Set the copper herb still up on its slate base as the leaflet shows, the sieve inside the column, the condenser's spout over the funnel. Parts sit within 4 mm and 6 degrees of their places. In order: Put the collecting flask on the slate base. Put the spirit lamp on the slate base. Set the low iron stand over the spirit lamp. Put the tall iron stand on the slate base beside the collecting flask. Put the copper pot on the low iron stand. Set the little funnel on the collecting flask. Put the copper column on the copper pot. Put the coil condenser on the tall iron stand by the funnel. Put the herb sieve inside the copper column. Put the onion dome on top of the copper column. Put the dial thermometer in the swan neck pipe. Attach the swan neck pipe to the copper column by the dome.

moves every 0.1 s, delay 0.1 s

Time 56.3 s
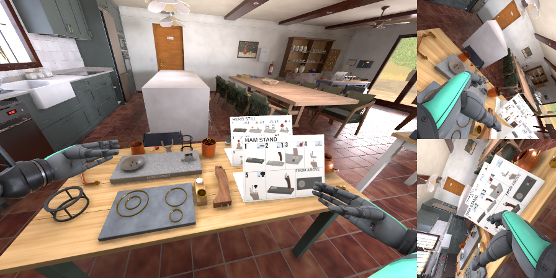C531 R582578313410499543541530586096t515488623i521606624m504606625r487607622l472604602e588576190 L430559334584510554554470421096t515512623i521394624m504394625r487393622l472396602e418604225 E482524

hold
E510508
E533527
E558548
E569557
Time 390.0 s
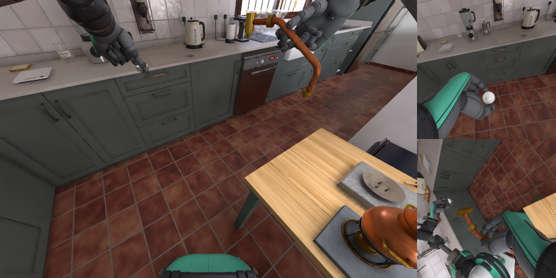C546 R539510342419505442476588541006t515536625i524557626m506558625r490543556l478541551e595527288 L447533359533589531570499428017t515475625i515431625m507455563r490457556l478458551e386512272 E500538

B460464484
B460465485
B462467485
B466469486
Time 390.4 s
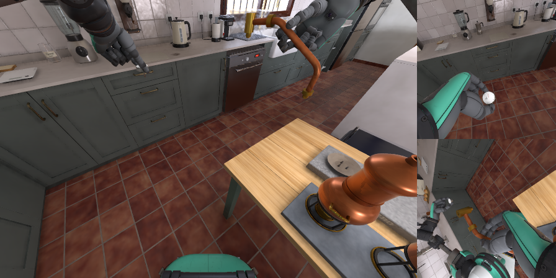C546 R539510342419504442476588541006t515536625i524557626m506558625r490543556l478541551e595527288 L447533359532589531570500428017t515475625i515431625m507455563r490457556l478458551e385512272 E500538

B471473489
B477479491
B483485493
B490490496
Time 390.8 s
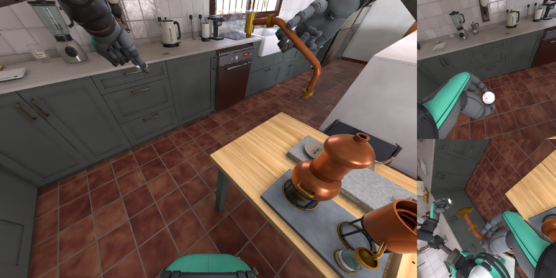C546 R539510342418504442476588541006t515536625i524557626m506558625r490543556l478541551e596527287 L447532359532589531570500428017t515475625i515431625m507455563r490457556l478458551e386512272 E500538

B495495498
B495495498
B491489496
B485482493
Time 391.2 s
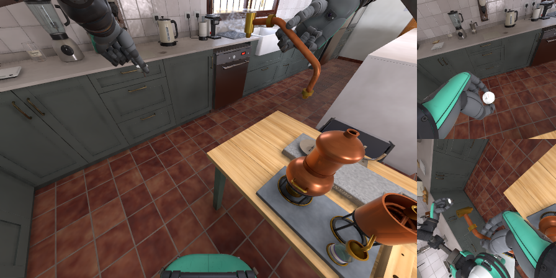C546 R539510342419505442476588541006t515536625i524557626m506558625r490543556l478541551e598527285 L448533358533589531570499428017t515475625i515431625m507455563r490457556l478458551e388512270 E500538

B479476490
B474471489
B471466487
B468463486
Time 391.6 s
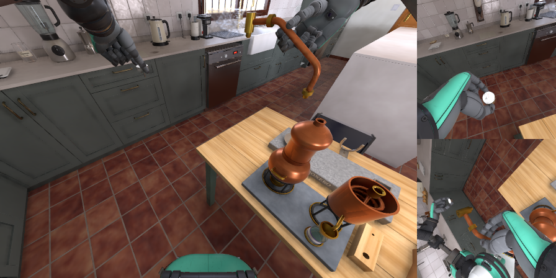C546 R539510342419504442476588541006t515536625i524557626m506558625r490543556l478541551e595527287 L447533359532589531570500428017t515475625i515431625m507455563r490457556l478458551e386512272 E500538

B466461485
B466461485
B466462485
B467463485
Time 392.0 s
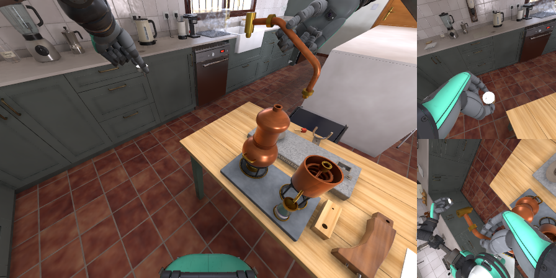C546 R539510342419504442476588541006t515536625i524557626m506558625r490543556l478541551e595527288 L447533359532589531570500428017t515475625i515431625m507455563r490457556l478458551e385512272 E500538

B470466486
B475470488
B479476491
B484481493
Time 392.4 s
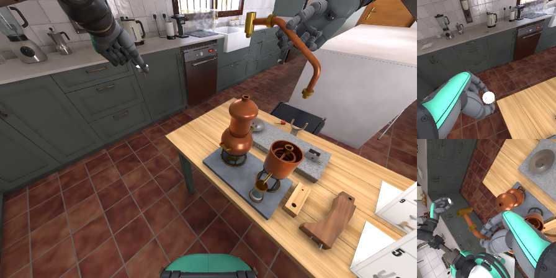C546 R539510342418504442476588541006t515536625i524557626m506558625r490543556l478541551e595527287 L447532359532589531570500428017t515475625i515431625m507455563r490457556l478458551e386512272 E500538

B490488495
hold
hold
hold
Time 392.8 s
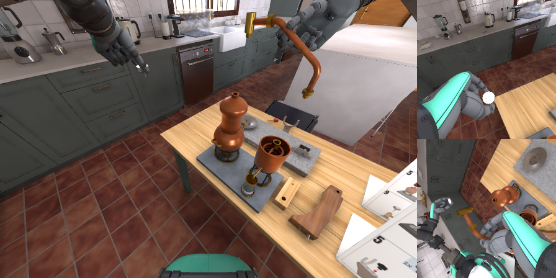C546 R539510342418504442476588541006t515536625i524557626m506558625r490543556l478541551e597527286 L447532359532589531570500428017t515475625i515431625m507455563r490457556l478458551e387512271 E500538

R498513500
R500528498500500501500
R500540498499500502500
R498544498
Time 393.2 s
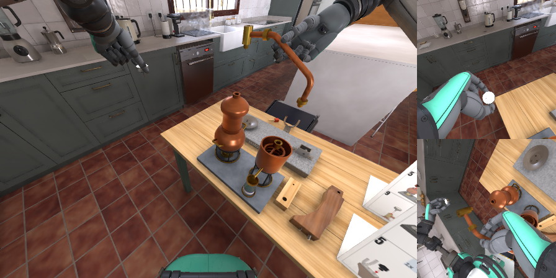C546 R538518341419504442475588541006t515536625i524557626m506558625r490543556l478541551e599530284 L447533359532589531570500428017t515475625i515431625m507455563r490457556l478458551e388512271 E500538

R497543499499499501500
R497538499499499501500
R497530499
R499521499500500501500e504506495
